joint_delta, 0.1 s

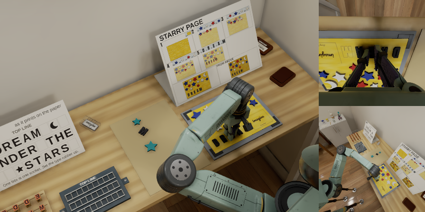R joints -40 109 81 121 70 89 110, 590 -154 880, 0 2 -100, 21 98 2, 12. Torso joints 587. Base. Camera 112 531 2147, 48 -36 -80, -65 -76 -5

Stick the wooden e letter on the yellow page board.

R500500501501501499500510 B500500500
